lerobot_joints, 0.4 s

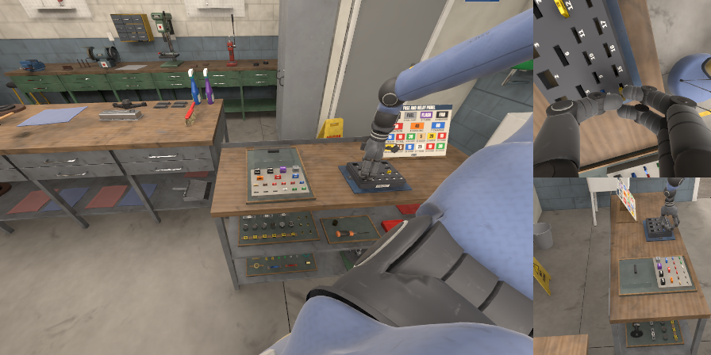R joints 10 124 -45 114 -50 20 -21, 378 -794 71, -3 2 -100, -56 83 4, 0, tips 0 -11 158, 15 9 161, -15 3 158. Torso joints 647. Base. Head -37 40. Camera 120 -61 612, 61 -46 -65, -61 -80 0
{"j1.pos": 10.4, "j2.pos": 124.2, "j3.pos": -45.0, "j4.pos": 113.6, "j5.pos": -49.8, "j6.pos": 20.3, "j7.pos": -20.8, "grip.pos": 0, "thumb_x.pos": 0.0, "thumb_y.pos": -10.8, "thumb_z.pos": 158.5, "index_x.pos": 15.2, "index_y.pos": 9.3, "index_z.pos": 160.9, "middle_x.pos": -15.2, "middle_y.pos": 3.2, "middle_z.pos": 157.8, "t1.pos": 646.9, "forward.pos": 0.0, "left.pos": 0.0, "turn_left.pos": 0.0, "pan.pos": -37.3, "tilt.pos": 40.1}

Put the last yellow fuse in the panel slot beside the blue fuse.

{"j1.pos": 10.8, "j2.pos": 124.3, "j3.pos": -45.6, "j4.pos": 113.9, "j5.pos": -49.3, "j6.pos": 19.8, "j7.pos": -21.3, "grip.pos": 0, "thumb_x.pos": 0.0, "thumb_y.pos": -4.1, "thumb_z.pos": 154.5, "index_x.pos": 15.2, "index_y.pos": 0.2, "index_z.pos": 155.8, "middle_x.pos": -15.2, "middle_y.pos": 1.2, "middle_z.pos": 157.0, "t1.pos": 646.8, "forward.pos": 0.0, "left.pos": 0.0, "turn_left.pos": 0.0, "pan.pos": -37.1, "tilt.pos": 40.1}
